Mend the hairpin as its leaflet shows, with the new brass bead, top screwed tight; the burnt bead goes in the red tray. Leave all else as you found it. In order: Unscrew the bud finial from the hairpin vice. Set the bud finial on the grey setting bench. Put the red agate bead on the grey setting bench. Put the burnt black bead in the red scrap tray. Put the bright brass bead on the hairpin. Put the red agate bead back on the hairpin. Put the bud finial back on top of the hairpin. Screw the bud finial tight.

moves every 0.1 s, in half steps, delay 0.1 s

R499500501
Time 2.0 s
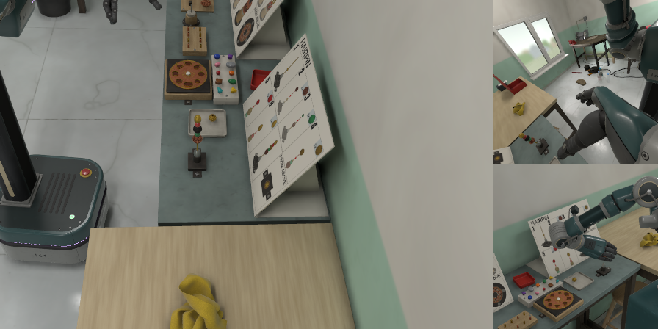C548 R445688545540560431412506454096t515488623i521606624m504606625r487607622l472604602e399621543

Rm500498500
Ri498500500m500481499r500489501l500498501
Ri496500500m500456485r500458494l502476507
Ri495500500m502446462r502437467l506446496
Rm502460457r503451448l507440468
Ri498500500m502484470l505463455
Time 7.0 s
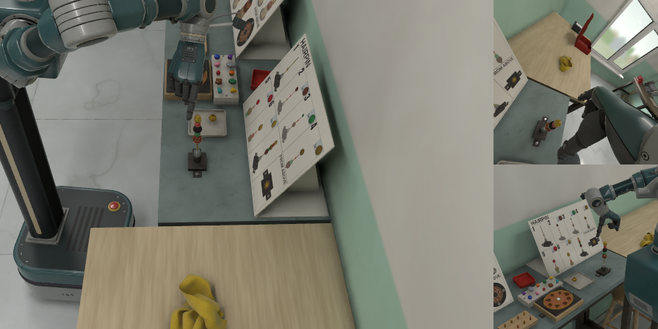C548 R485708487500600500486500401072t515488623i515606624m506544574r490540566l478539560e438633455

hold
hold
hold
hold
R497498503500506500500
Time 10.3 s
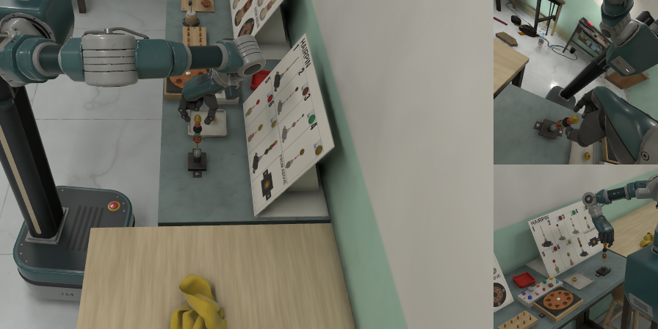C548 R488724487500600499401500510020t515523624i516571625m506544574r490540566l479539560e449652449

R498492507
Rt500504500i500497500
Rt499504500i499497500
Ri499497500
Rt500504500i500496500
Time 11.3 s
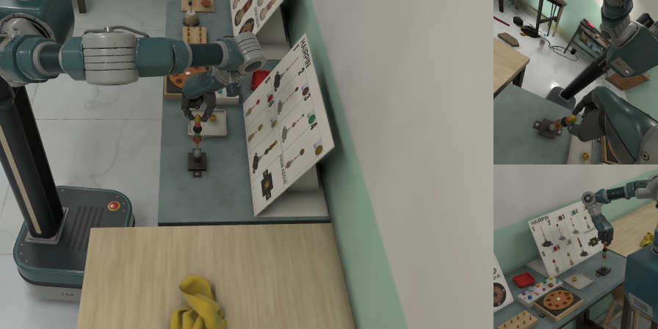C548 R488723488500600499400500508006t515531624i515562625m506544574r490540566l479539560e449652450

Rt501511497i501492497m500500498r500500498l500500498
R497500503t502518495i503485495m500500497r500500497
Rt502519494i503483494m500500497r500500497l501500497
Rm500500497r500500497
Rm500500497r500500497l501501497
Rm500500497r500500497
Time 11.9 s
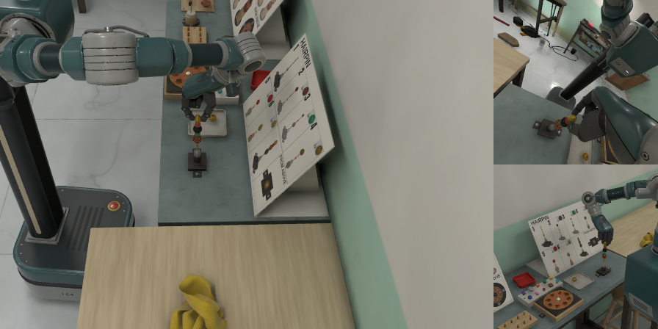C548 R488723488500600499400500509004t515533624i516560625m506544571r490540563l479539557e449652450

Rm500500497r500500497l500500498
R497498503500478500500m500500497r500501497l500500498
R497498500500438500500
R499500501500404500500m500500497r500501498l500501498e515494530
R499500501500392500500
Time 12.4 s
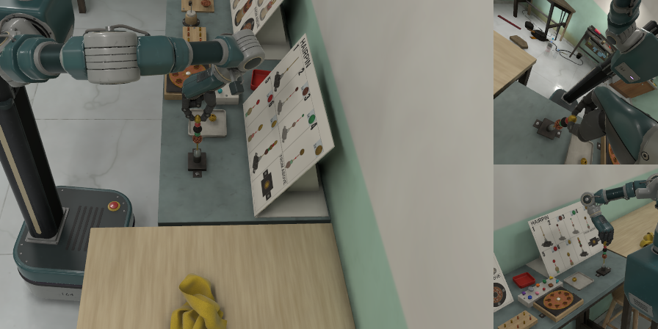C548 R488723488500600500400500491004t515533624i516560625m507544566r490541558l479540553e450652451

R499498501500392500500
R500498500500392500500m500501498r499501499l500501499e494484508
R501498501500392500500
R501498501499392499500
R501498501499392499500t503518494r500501499
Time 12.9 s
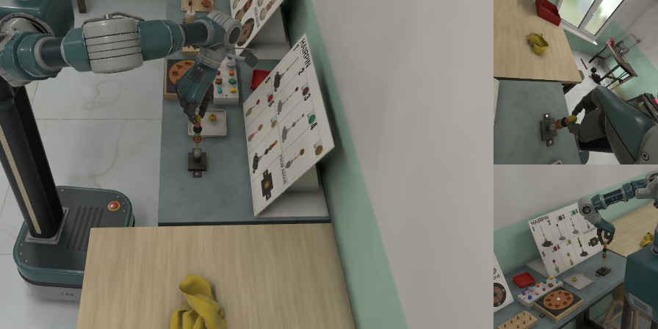C548 R488723488500600500448500414004t514534624i516560625m507545563r490542557l478542551e449648454

R501498501499392499500e468488464
R503498503500394500500
R503498503500394500500
R503498503499392499500e443510427
R503498503500392497500
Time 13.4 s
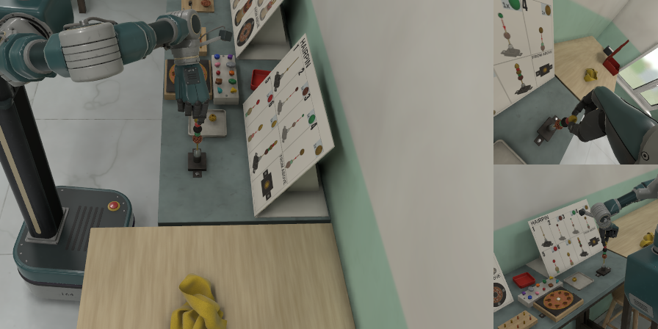C548 R488723487499600500538500407004t513533624i516560625m507545562r490543556l478542551e441647444

R503498503501392499500t505519494i502485495
R504498504500392500500
R504498504501392499500e424572412
R503498506501392499500
R501498504501396499500
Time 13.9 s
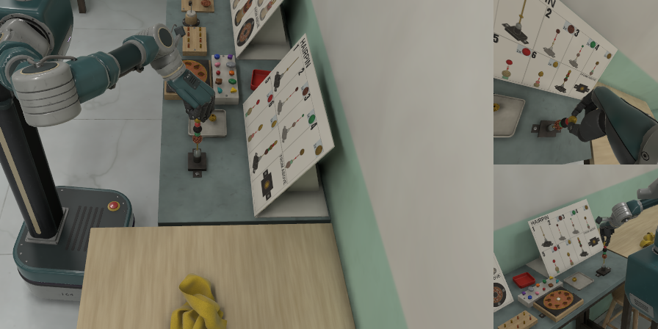C548 R489723488499600499597501476005t514532625i516559625m507545562r490543556l478542551e424656424

R501498504501404499500
R501498504501416499500t503514496i501491497
R501498504501450499500t500504499i500497499
R501498504503490500500t499500500i500501500
R501498504503538500500t499499500i500502500e507514499
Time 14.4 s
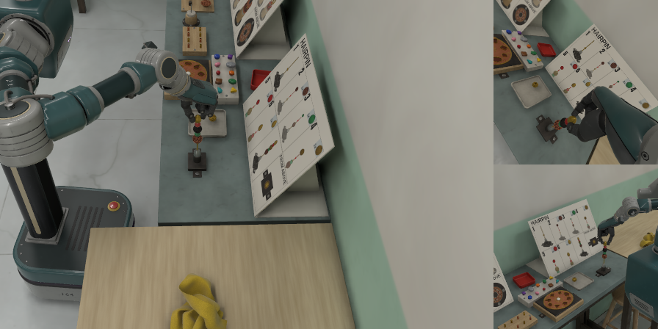C548 R489723488500600498588500548006t515531625i516559625m507545562r490543556l478542551e414667415

R500500503503572500500i500503500e524518505
R499500501503594500500t500500499i499503500e545510518
R499500501503606500500t501497499i499505500m500500502r500499502l500499501
R500500503503614500500m500499505r500499504l501498503
R500500503500618500500t501498500m500497506l501498505e586448570
